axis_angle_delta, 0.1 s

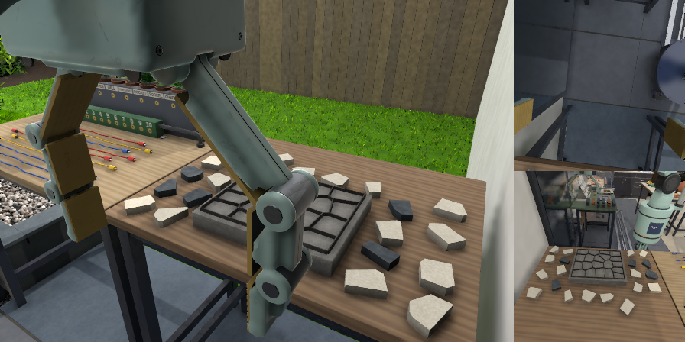R 128 -647 280, 0 0 -100, 0 100 0, 176. Camera -16 -826 472, 76 48 -44, 53 -85 -2

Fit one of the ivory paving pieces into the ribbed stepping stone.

gripper: 13.6
